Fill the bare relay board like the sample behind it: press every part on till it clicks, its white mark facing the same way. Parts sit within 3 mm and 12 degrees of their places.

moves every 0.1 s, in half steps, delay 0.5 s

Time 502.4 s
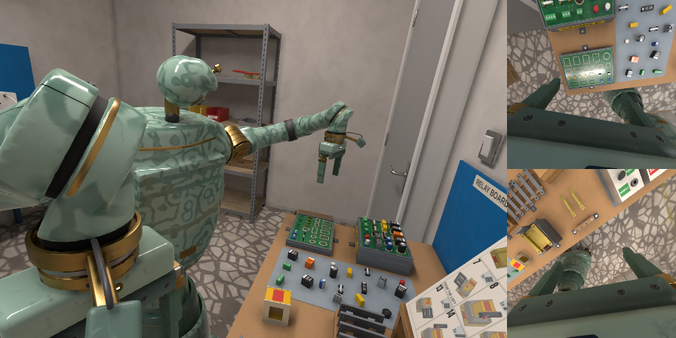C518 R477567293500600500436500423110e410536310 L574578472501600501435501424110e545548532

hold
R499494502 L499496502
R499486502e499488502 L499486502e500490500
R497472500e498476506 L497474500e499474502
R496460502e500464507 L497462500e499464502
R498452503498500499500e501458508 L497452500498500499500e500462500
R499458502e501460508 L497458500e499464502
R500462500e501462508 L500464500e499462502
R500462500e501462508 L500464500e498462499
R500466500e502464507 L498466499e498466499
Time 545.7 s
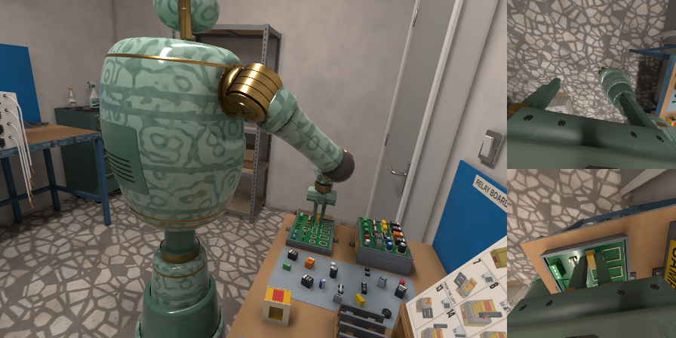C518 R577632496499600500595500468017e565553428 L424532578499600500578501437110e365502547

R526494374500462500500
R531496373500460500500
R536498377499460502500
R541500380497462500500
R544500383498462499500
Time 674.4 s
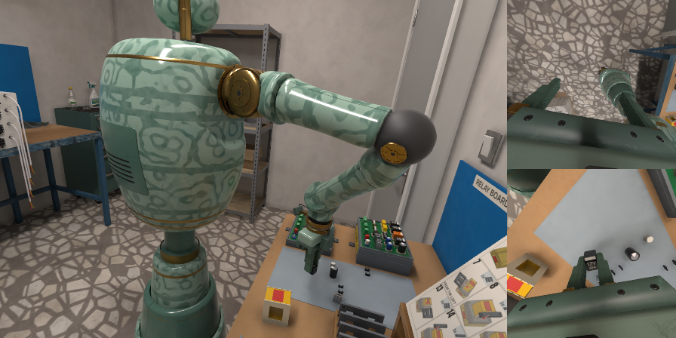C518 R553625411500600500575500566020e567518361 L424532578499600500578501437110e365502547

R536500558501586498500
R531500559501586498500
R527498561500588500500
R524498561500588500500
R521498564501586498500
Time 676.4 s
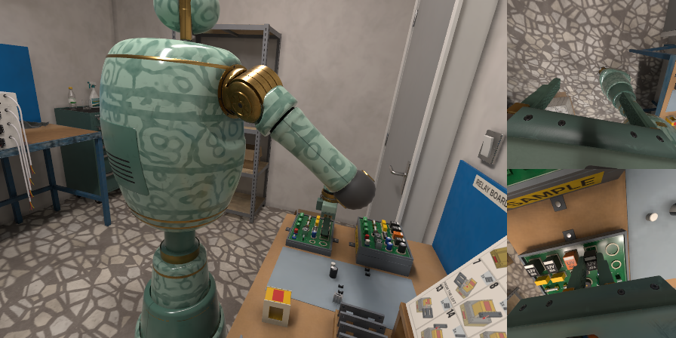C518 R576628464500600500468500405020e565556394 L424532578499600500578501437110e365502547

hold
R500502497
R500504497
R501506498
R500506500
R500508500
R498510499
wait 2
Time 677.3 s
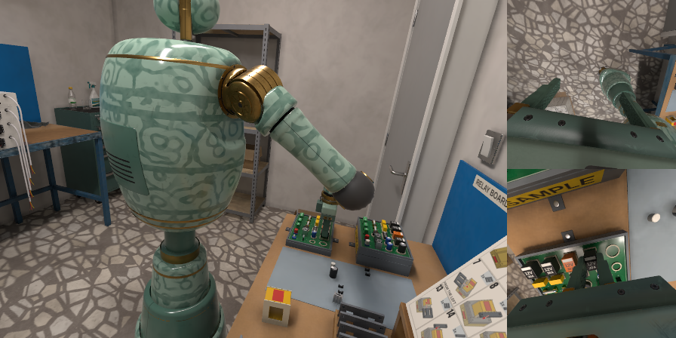C518 R576629464500600500468500405020e565557394 L424532578499600500578501437110e365502547

hold
R501510498
R501518498
R501524498
R500528497
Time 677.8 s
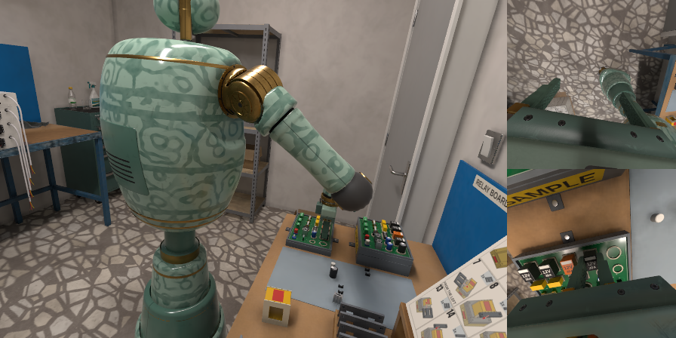C518 R576631464500600500468500405020e564557394 L424532578499600500578501437110e365502547

R500528497
hold
hold
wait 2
R500510497
R500496497
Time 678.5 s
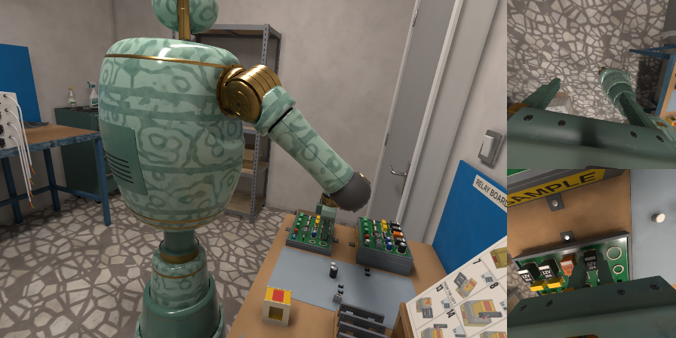C518 R576632464500600500468500405020e564558395 L423532578499600500578501437110e365502547

R498492499
hold
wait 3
R500502497
R500506497502500501510
R500504497502500501506
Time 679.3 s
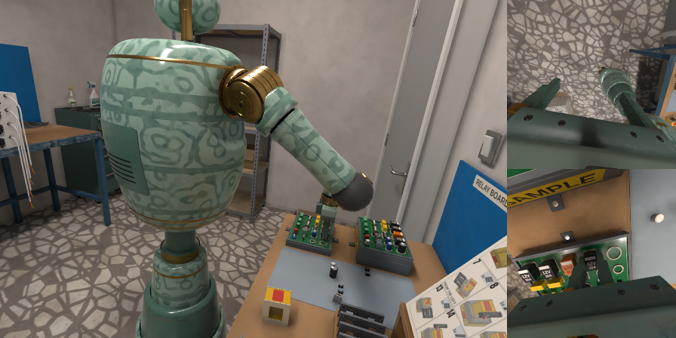C518 R576631464500600500468500405020e564557395 L424532578499600500578501437110e365502547

hold
hold
hold
hold
R500474500
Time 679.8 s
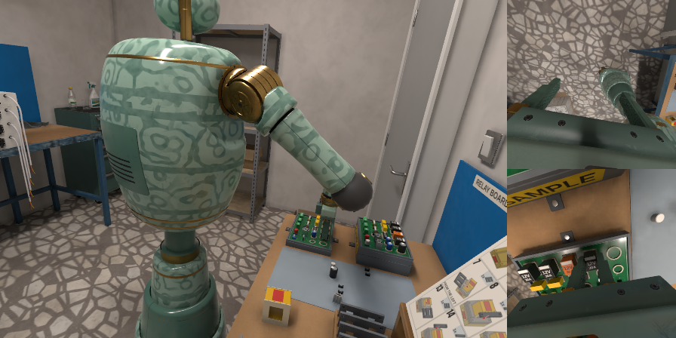C518 R576632464500600500468500405030e564557394 L424532578499600500578501437110e365502547

R500452497
R499452482
R499470459
R500488424
R500498397
R499508386499498502500
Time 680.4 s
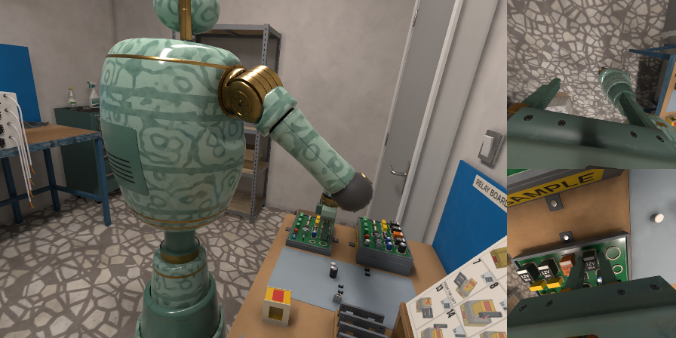C518 R576630464500600500468500405026e565557394 L424532578499600500578501437110e365502547

R500518392
R500530417
R499538449
R501538476
R500530493
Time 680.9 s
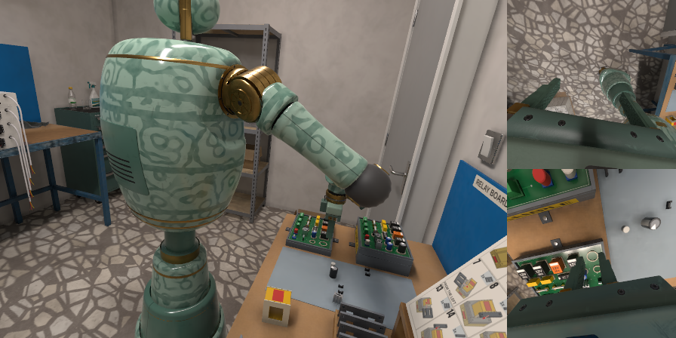C518 R576623450500600501468501405026e567547380 L424532578499600500578501437110e365502547

R498516499
R500506500
hold
hold
hold
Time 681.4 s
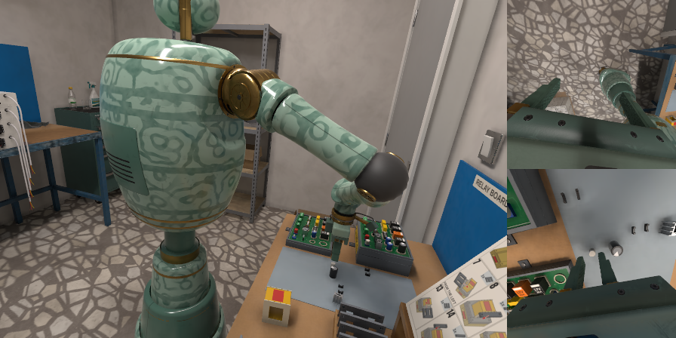C518 R576631431499600500469500405026e565539369 L424532578499600500578501437110e365502547

R497508500
R497518500
R497524500
R498522499500500497500
R498514499
R501506498500500500500
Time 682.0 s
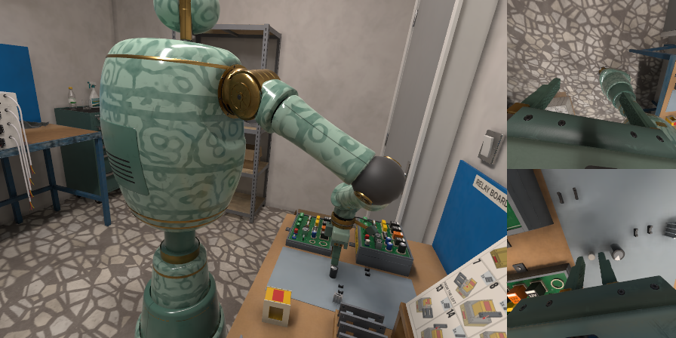C518 R576633431499600500469500405026e565541369 L424532578499600500578501437110e365502547

hold
hold
hold
R498498499500500500474
hold
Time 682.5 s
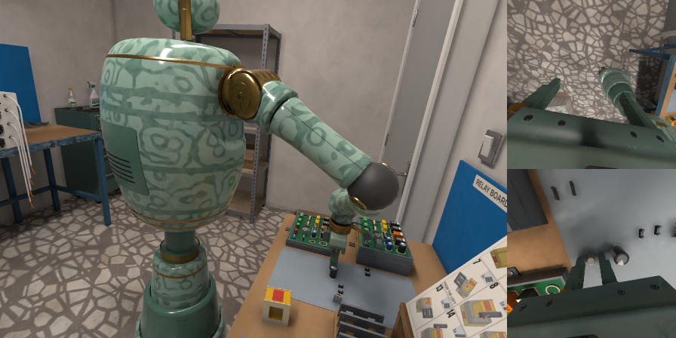C518 R576638431500600500469500405026e564544370 L424532578499600500578501437110e365502547

R500500500
hold
hold
hold
R498460499
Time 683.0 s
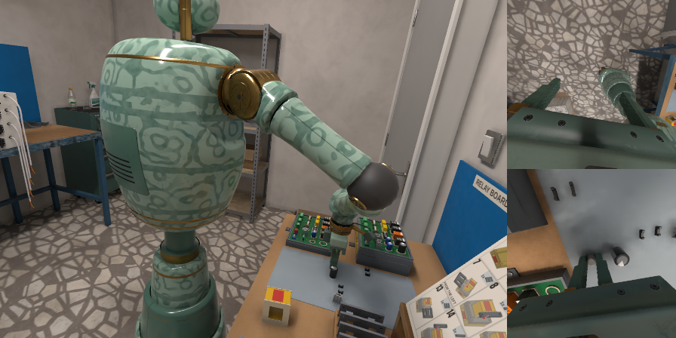C518 R576638431500600500469500405013e564545371 L424532578499600500578501437110e365502547

R496424502500498500500
R489420512500494500500
R475444526500486500500
R452470549500476500500
R435488569499466502500
R428496578499462502500
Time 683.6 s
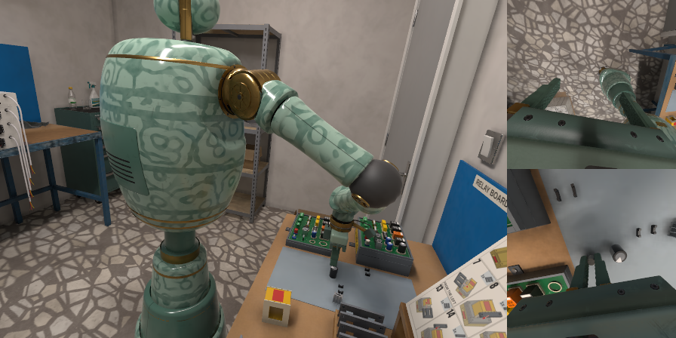C518 R576633431500600500469500405013e564543370 L424532578499600500578501437110e365502547

R427500580500460500500
R428504578500462500500
R433506572500464500500
R449508554500472500500
R467510533502482501500
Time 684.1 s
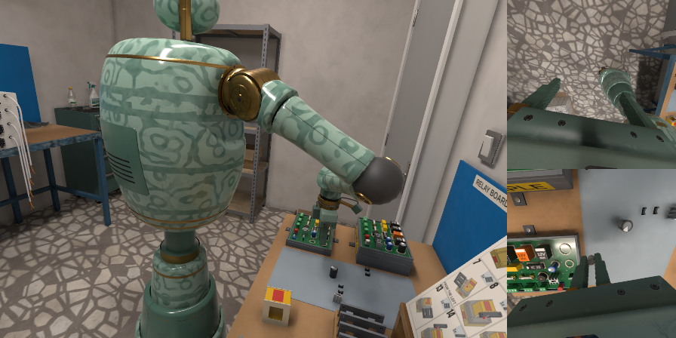C518 R565623443500600500489500401013e566542372 L424532578499600500578501437110e365502547

R483518515
R495522504
R500516500500500500500
hold
hold
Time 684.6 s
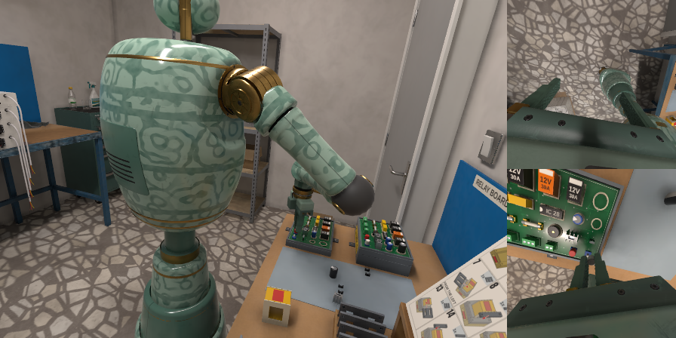C518 R549624460500600500519500402013e563557389 L424532578499600500578501437110e365502547

hold
hold
hold
hold
R501502498
R501504498
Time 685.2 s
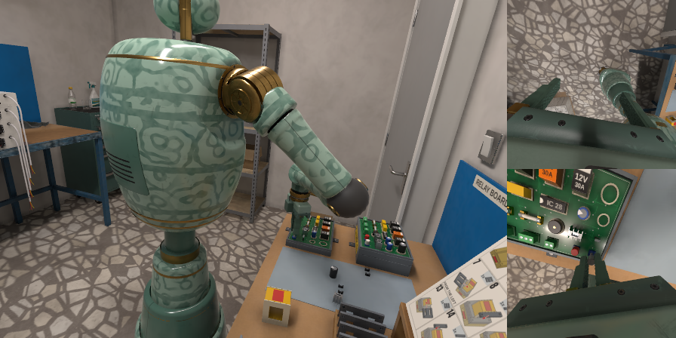C518 R548628461500600500521500402013e561560391 L424532578499600500578501437110e365502547

R501506498
R498508499
R498512499
R500514500
R498512499
R498508499
R498504499
hold
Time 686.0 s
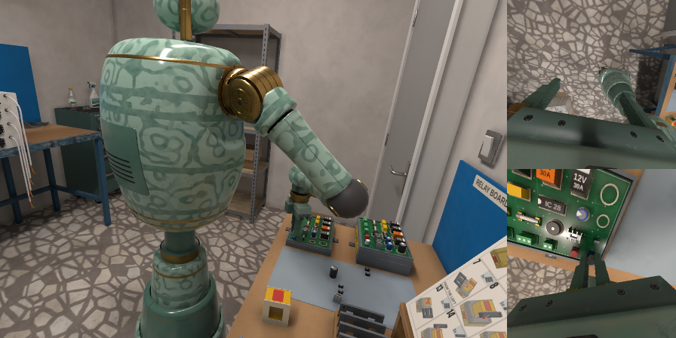C518 R548629461500600500521500402013e561560391 L424532578499600500578501437110e365502547

hold
R500508497500500500500
R500514497
R500520497
R500524497
hold
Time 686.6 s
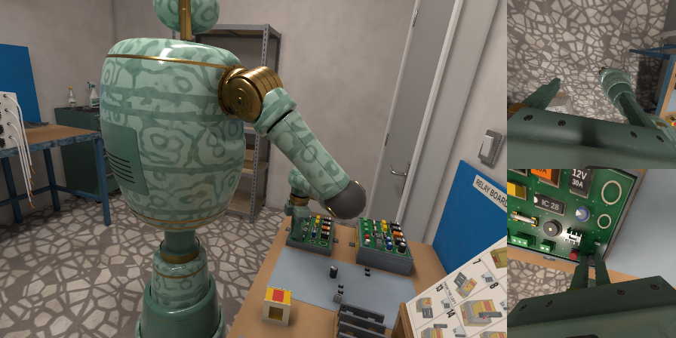C518 R548631461500600500521500402013e560561391 L424532578499600500578501437110e365502547

hold
R500520497
hold
hold
R500506497
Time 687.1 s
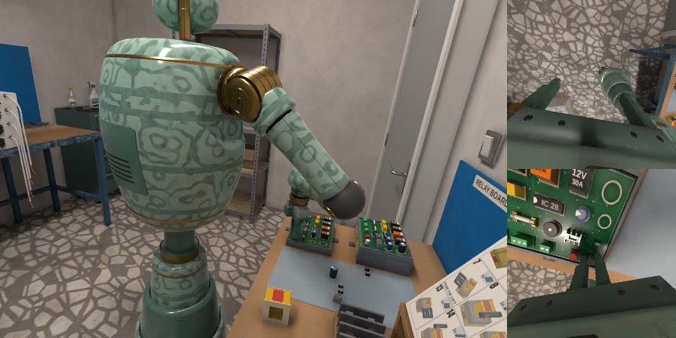C518 R548632461500600501521501402013e560561391 L424532578499600500578501437110e365502547

R500494497
R498492499
hold
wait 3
R500502497
R500506497500500500510
